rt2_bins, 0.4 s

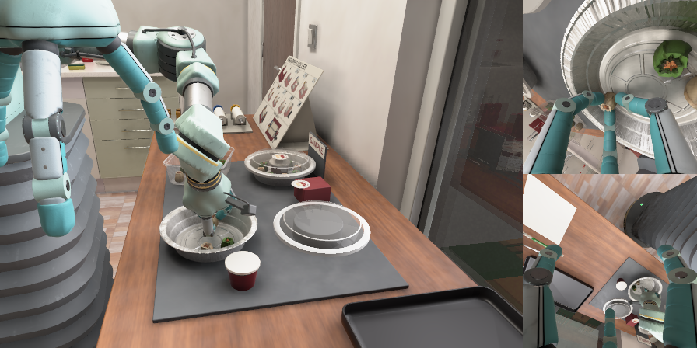R 270 -361 314, 0 0 -100, 0 100 0, 142, tips 0 -82 147, 71 41 147, -71 41 147. L 424 -10 33, 13 50 -86, -22 -83 -51, 19, tips 0 17 146, 15 -9 145, -15 -9 145. Base. Camera 331 -656 425, 27 87 -41, 96 -29 2

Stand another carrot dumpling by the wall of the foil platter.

0 128 128 128 128 128 128 0 128 128 128 128 128 128 128 128 128 127 127 136 128 128 128 211 128 131 129 132 127 130 124 126 129 128 128 128
